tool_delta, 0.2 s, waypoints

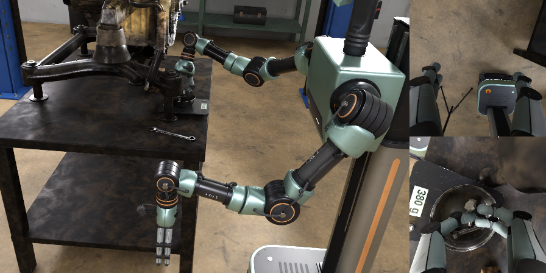R -69 700 1599, -18 91 -38, -90 -30 -30, 0, tips 0 -12 130, 12 7 131, -12 2 129. L -62 864 884, 0 100 0, 5 0 100, 126, tips 0 75 145, 12 -74 147, -12 -74 147. Camera 1517, 3 49 87, 100 -6 0

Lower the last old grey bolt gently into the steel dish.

R497495512499502496500t500503498i500494496m500500500 L500500500
